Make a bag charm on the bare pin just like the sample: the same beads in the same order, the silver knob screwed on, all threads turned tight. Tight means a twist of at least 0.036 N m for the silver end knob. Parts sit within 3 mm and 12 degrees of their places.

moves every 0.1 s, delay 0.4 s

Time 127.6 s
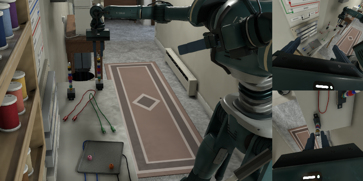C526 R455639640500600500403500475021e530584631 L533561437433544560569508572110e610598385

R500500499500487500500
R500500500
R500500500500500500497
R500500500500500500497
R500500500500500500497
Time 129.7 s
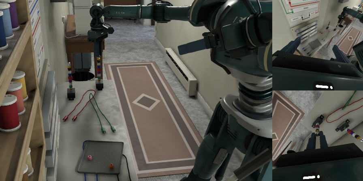C526 R455639640500600500454500411014e530583631 L533561437433544560569508572110e610598385

R500500500500556500500
R500500500500555501500
R500500500500555501500
R500500500500555501500
R500500500500556500500
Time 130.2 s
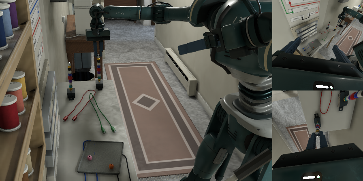C526 R455639640500600500401500486014e529585631 L533561437433544560569508572110e610598385

R500500500500556500500
R500500500500556500500
R500500500500555501500
R500500500500555501500
R500500500500555501500
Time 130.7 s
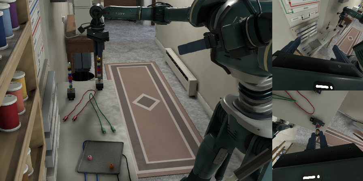C526 R455640640500600500435500576014e530585631 L533561437433544560569508572110e610598385

R500500500499556500500
R500500500499556500500e499506498
R500500500500556500500
R500500500500555500500
R500500500500555500500
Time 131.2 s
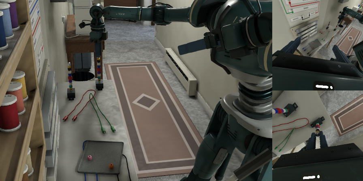C526 R455640640500600500528500596014e530586631 L533561437433544560569508572110e610598385

R500500500500555501500
R500500500500556501500
R500500500500556500500
R500500500500556500500
R500500499500555500500
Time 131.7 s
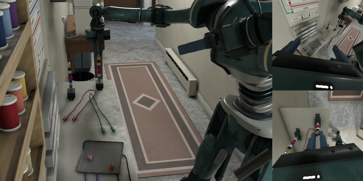C526 R455640640500600500596500528014e529588630 L533561437433544560569508572110e610598384

R500500500500555501500
R500500500499556501500e499506498
R500500500499552500510
R500500500500533500507
R500500500500513500500
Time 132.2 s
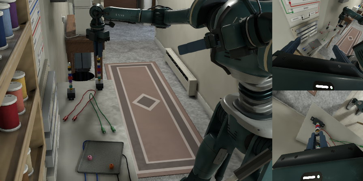C526 R455640640500600500576500435014e529589630 L533561437433544560569508572110e610598384

hold
hold
hold
R500500500500477500500
R500500500500455500500
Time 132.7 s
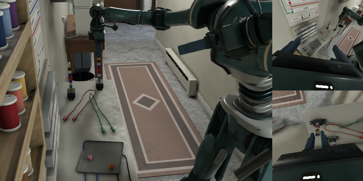C526 R455640640500600500525500403021e529591629 L533561437433544560569508572110e610598384

R500500500501445500500
R500500500501445500500
R500500500500445499500
R500500500500445499500
R500500500500445500500
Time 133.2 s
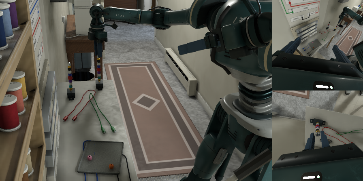C526 R455640640500600500562500421021e529590629 L533561437433544560569508572110e610598384

R500500500500444500500
R500500500500444500500
R500500500501445500500
R500500500501445500500
R500500500500445499500
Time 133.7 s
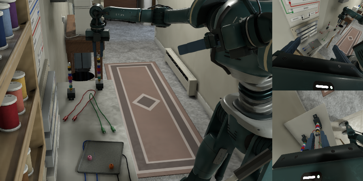C526 R455640640500600500600500509021e529588630 L533561437433544560569508572110e610598384

R500500500500444499500
R500500500500444500500
R500500500500444500500
R500500500500445500500
R500500499500445500500
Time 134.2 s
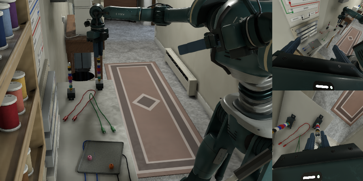C526 R455640640500600500547500588021e530587630 L533561437433544560569508572110e610598384

R500500500500445500500
R500500500500444499500
R500500500500445499500
R500500500500445500500
R500500500500444500500
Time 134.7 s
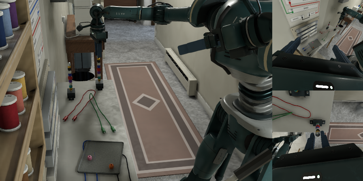C526 R455640640500600500451500587021e530585631 L533561437433544560569508572110e610598384

R500500500500444500500
R500500500500445500500
R500500501501445500500
R500500500501444500500
R500500500500444499500
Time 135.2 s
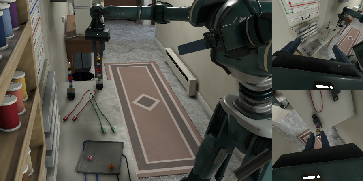C526 R455640640500600500400500505021e530585631 L533561437433544560569508572110e610598384

R500500500500448499500
R500500500500467500500
R500500500500487500500
hold
R500500500500500500497
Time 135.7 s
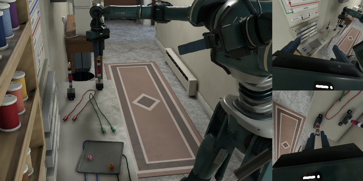C526 R455640640500600500441500419021e530584631 L533561437433544560569508572110e610598384

R500500500500501500497
R500500500500500500497
R500500499500500500500
R500500500500500500497
hold
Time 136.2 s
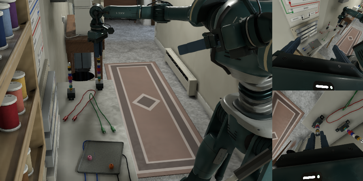C526 R455640640500600500459500409018e530584631 L533561437433544560569508572110e610598384

R500500500500500500497
R500500500500500500497
R500500500500500500497
R500500500500500500497
R500500500500500500497
R500500500500504500497
R500500500500522500497
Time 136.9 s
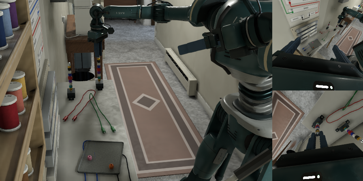C526 R455640640500600500459500409014e530584631 L533561437433544560569508572110e610598384

R500500500500542500497
R500500500500553500497
R500500500500555501497e499506499
R500500500500556501497
R500500500500556501500
R500500500500556500500
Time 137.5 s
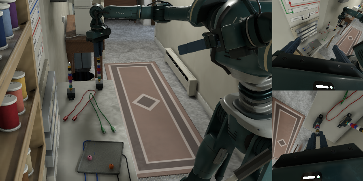C526 R455640640500600500433500426014e530584631 L533561437433544560569508572110e610598384

R500500500500555500500
R500500500499555501500
R500500500500555501497
R500500500500556500500
R499500499500556500500
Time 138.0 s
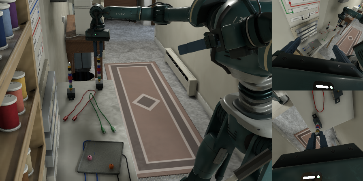C526 R455640640500600500401500516014e530586631 L533561437433544560569508572110e610598385

R500500500500555501500
R500500500500555501500
R500500501500556500497
R500500500500556500497
R500500500500555501500
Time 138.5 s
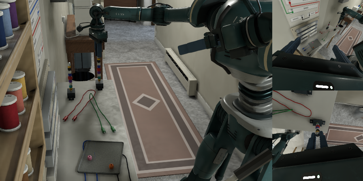C526 R455640640500600500451500587014e529587630 L533561437433544560569508572110e610598385

R500500500500555501500
R500500500499555500497
R500500500499555500497
R500500500500556500497
R500500500500556500500
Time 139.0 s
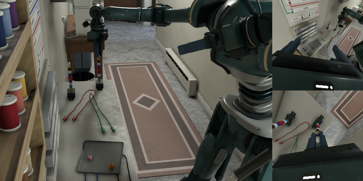C526 R455640640500600500555500583014e530587630 L533561437433544560569508572110e610598385

R500500499500555501497
R500500500500555501497
R500500500500555500500
R500500500499556500500e498507497
R500500500500556500500
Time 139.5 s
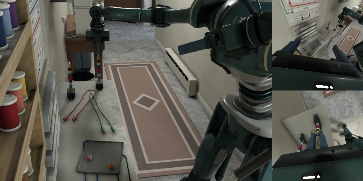C526 R455640640500600500600500499014e529588630 L533561437433544560569508572110e610598385

R500500500500552500510
R500500500500533500507
R500500500500513500500
hold
hold
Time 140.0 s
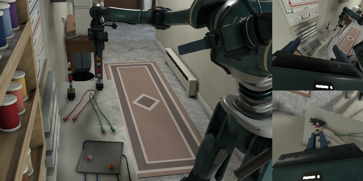C526 R455640640500600500553500415014e529591629 L533561437433544560569508572110e610598384

hold
R500500500500477500500
R500500500500455500500
R500500500500445500500
R500500500500445500500
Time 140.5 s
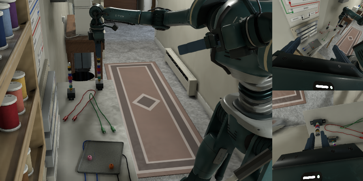C526 R455640640500600500526500403021e529591629 L533561437433544560569508572110e610598384

R500500500500445500500
R500500500500445500500
R500500500500445500500
R500500500501444500500
R500500500501444500500
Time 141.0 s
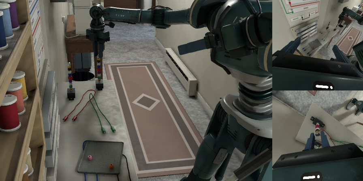C526 R455640640500600500587500452021e529589629 L533561437433544560569508572110e610598385

R500500500500445499500
R500500500500445499500
R500500500500445500500
R500500500500445500500
R500500500500444500500
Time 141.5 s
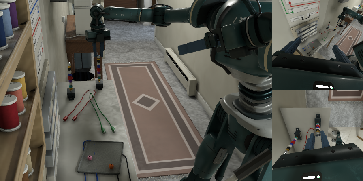C526 R455640640500600500588500547021e530587630 L533561437433544560569508572110e610598384

R500500500500444500500
R500500500500445500500
R500500500501445500500
R500500500501445500500
R500500500500444499500
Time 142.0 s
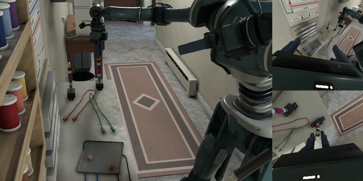C526 R455640640500600500508500600021e530586630 L533561437433544560569508572110e610598385

R500500500500444499500
R500500500500445500500
R500500500500445500500
R500500500500444499500
R500500500500444499500
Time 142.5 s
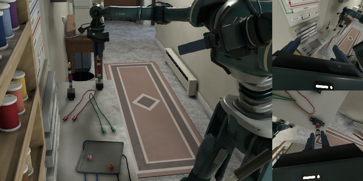C526 R455640640500600500420500561021e530585631 L533561437433544560569508572110e610598384

R500500500500445500500
R500500501500445500500
R500500500500445500500
R500500500500448500500
R500500500500466500500
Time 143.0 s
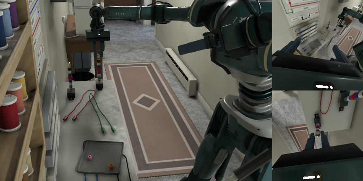C526 R455640640500600500406500466021e529584631 L533561437433544560569508572110e610598385

hold
hold
R500500500500500500497
hold
R500500500500500500497
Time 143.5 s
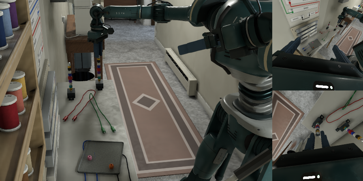C526 R455640640500600500458500409021e530584631 L533561437433544560569508572110e610598384

hold
R500500500500500500497
hold
R500500500500500500497
R500500500500500500497
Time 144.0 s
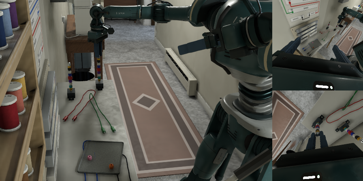C526 R455640640500600500459500409015e530584631 L533561437433544560569508572110e610598384

R500500500500500500497
R500500500500500500497
R500500500500500500497
R500500500500504500497
R500500500500522500497
R500500500500543500497
R500500500500553500497
R500500500500555500497e501504499
R500500500500556500497
R500500500500556500500
R500500500500556501500
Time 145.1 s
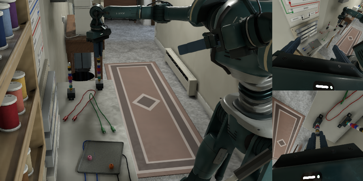C526 R455640640500600500433500426014e530584631 L533561437433544560569508572110e610598384

R500500500500555501500
R500500500500555501500
R500500500500555500500
R500500500500556500500
R500500500500556501500
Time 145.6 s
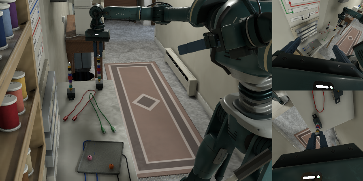C526 R455640640500600500401500516014e530585631 L533561437433544560569508572110e610598384

R500500500500556501500
R500500500500555500500
R500500500500555500500
R500500500500555500500e500505498
R500500500500555501500
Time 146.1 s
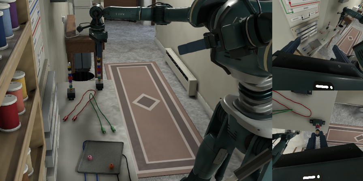C526 R455640640500600500460500592014e530586631 L533561437433544560569508572110e610598384

R500500500500556501500
R500500500500556501500
R500500500499556500500
R499500500499555500500
R499500500500555500500
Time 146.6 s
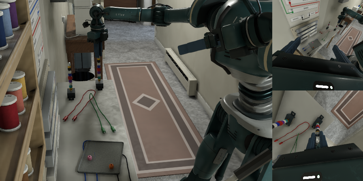C526 R455640640500600500555500583014e530587630 L533561437433544560569508572110e610598384

R500500499500555500500
R500500499500556501500
R500500500500556501500
R500500500500555500500e498506497
R500500500499555500500
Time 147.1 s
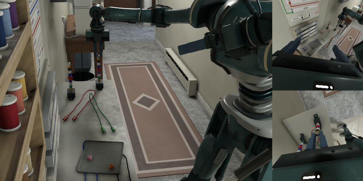C526 R455640640500600500600500499014e529588630 L533561437433544560569508572110e610598384

R500500500499552501510
R501500500500534500507
hold
R500500500500502500500
hold
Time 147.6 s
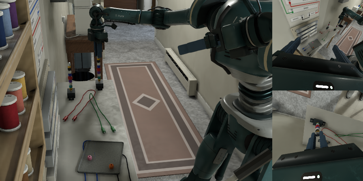C526 R455640640500600500553500415014e529590629 L533561437433544560569508572110e610598385

hold
hold
R500500500500478500500
R500500500500457500500
R500500500500447500500
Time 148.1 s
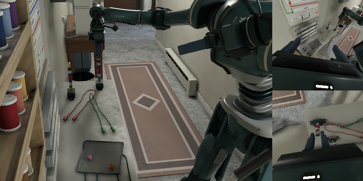C526 R455640640500600500525500403021e529591629 L533561437433544560569508572110e610598385

R500500500501447499500
R500500500501447499500
R500500500500447500500
R500500500500446500500
R500500500500446500500
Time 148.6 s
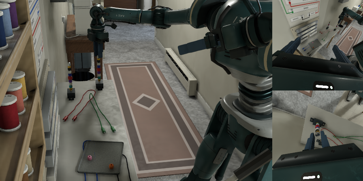C526 R455640640500600500574500433021e530590630 L533561437433544560569508572110e610598385

R500500500500446500500
R500500500500447500500
R500499500501447500500
R500499500501447500500
R500500500500446499500
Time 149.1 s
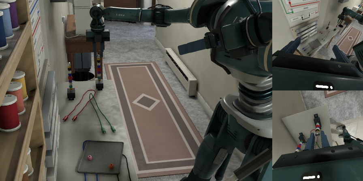C526 R455640640500600500597500523021e530588630 L533561437433544560569508572110e610598385

R500501500500446499500
R500500500500447500500
R500499500500447500500
R500500500500447500500
R500501500500446500500
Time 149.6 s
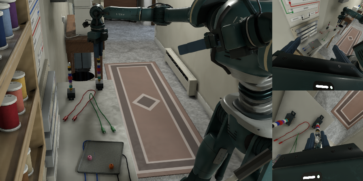C526 R455640640500600500537500593021e530586630 L533561437433544560569508572110e610598385

R500500500501446500500
R500499500501447500500
R500499500500447499500
R500500500500446499500
R500501500500446499500
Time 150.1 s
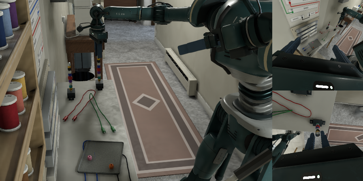C526 R455640640500600500453500588021e530585631 L533561437433544560569508572110e610598385

R500500500500447500500
R500500500500447500500
R500500500500450500500
R500500500500468500500
R500499501500487500500
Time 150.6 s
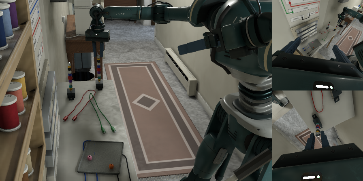C526 R455640640500600500400500502021e530585631 L533561437433544560569508572110e610598385

R500500500
R500500500500500500497
R500500499500501500497
R500500500500501500497
hold
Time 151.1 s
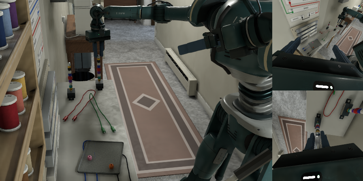C526 R455640640500600500415500447021e530584631 L533561437433544560569508572110e610598385

hold
R500500500500500500497
hold
R500500500500500500497
hold
R500500500500500500497
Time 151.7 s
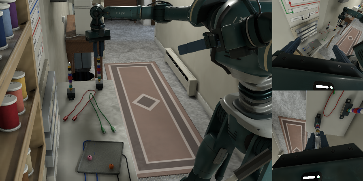C526 R455640640500600500415500447018e530584631 L533561437433544560569508572110e610598385

R500500500500500500497
R500500500500500500497
R500500500500500500497
R500500500500500500497
R500500500500500500497
R500500500500503500497
R500500500500522500497
R500500500500543500497
R500500500500554500500e498506498
R500500500500556500500
R500500500500557500500
R500500500500557501500
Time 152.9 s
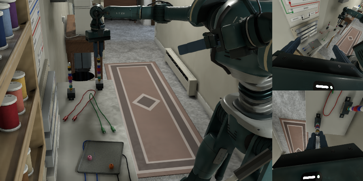C526 R455640640500600500409500458014e530584631 L533561437433544560569508572110e610598385

R500500500500556501500
R500500500500556501500
R500499500500557500500
R500499500500557500497
R500499500500556501497
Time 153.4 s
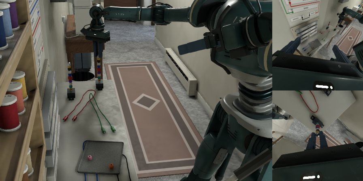C526 R455640640500600500416500554014e530586631 L533561437433544560569508572110e610598385

R500500500500556501497
R500500500500557501497
R500500500500557500497
R500500500500556500497
R500499500499556501500
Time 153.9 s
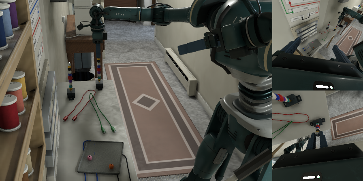C526 R455640640500600500501500600014e530586630 L533561437433544560569508572110e610598385

R500499500499557501500
R500499500500557500500
R500500500500556500500
R499500500500556500500e499506497
R500500500500557500500
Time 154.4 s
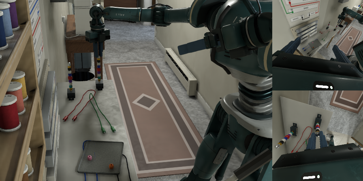C526 R455640640500600500585500552014e530587630 L533561437433544560569508572110e610598385

R500500499500553500500
R500500500500534501500
hold
R500500500500503500500
hold
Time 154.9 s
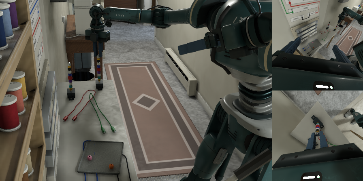C526 R455640640500600500589500454015e529589629 L533561437433544560569508572110e610598385

hold
R500500500500513500500
R500500500499524500500
R500500500499519500500
hold
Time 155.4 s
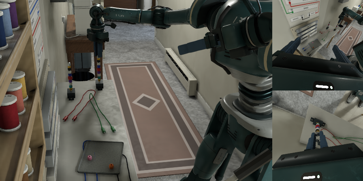C526 R455640640500600500571500429015e529590629 L533561437433544560569508572110e610598384

hold
hold
R500500500500500500516
hold
hold
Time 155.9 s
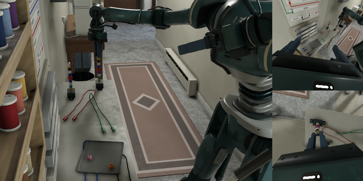C526 R455640640500600500553500415014e529590629 L533561437433544560569508572110e610598384

hold
R500497500
R500491500
R501482499
R503471498
